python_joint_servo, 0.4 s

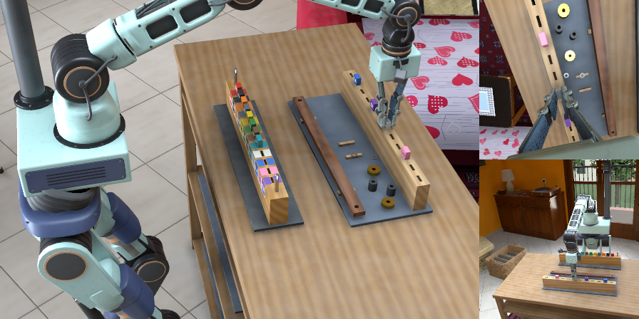R joints -2 61 -8 50 7 69 -94, 701 -10 108, 0 0 -100, -100 -1 0, 11. Torso joints 386. Base. Camera 57 -1341 1169, 17 76 -63, 97 -23 -1
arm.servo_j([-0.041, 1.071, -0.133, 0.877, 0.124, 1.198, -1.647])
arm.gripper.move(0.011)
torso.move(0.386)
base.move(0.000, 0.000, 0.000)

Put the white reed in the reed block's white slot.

arm.servo_j([-0.037, 1.023, -0.130, 0.829, 0.114, 1.293, -1.640])
arm.gripper.move(0.007)
